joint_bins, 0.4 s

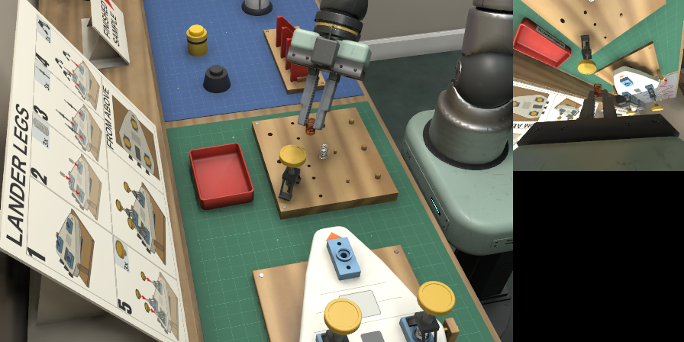R joints 109 26 127 131 12 32 -49, 410 136 178, 38 56 -74, -83 56 0, 13. Torso joints 373. Camera 641 798 796, -15 -67 -72, -98 21 1

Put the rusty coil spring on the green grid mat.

123 143 80 150 119 109 98 0 128
